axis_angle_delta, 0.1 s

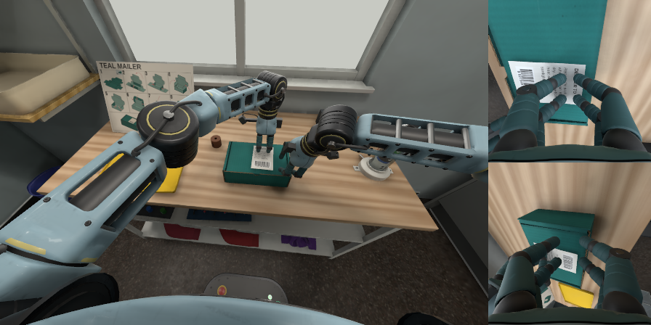R 471 -99 114, 33 22 -92, -94 1 -34, 27, tips 18 -21 131, 19 22 131, -19 22 131, -19 -21 131. L 562 -23 90, -8 0 -100, 100 0 -8, 9, tips 19 13 131, 19 -12 131, -19 -12 131, -19 13 131. Base. Head 6 50. Camera 126 6 521, 63 6 -77, 10 -100 0

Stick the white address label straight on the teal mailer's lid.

right position: 2.0 -1.3 -0.8; rotation: 0.53 0.84 0.13 11.6; gripper: 2.7; index: 0.0 0.1 0.0; middle: 0.0 0.0 0.0; ring: 0.0 -0.1 0.0
left position: 0.0 0.0 -0.7; rotation: -0.39 0.89 -0.22 0.6; gripper: 1.8; thumb: 0.0 0.9 0.3; index: 0.0 0.0 0.0; middle: 0.0 0.0 0.0; ring: 0.0 0.5 0.2
base: 0.0 0.0 0.0
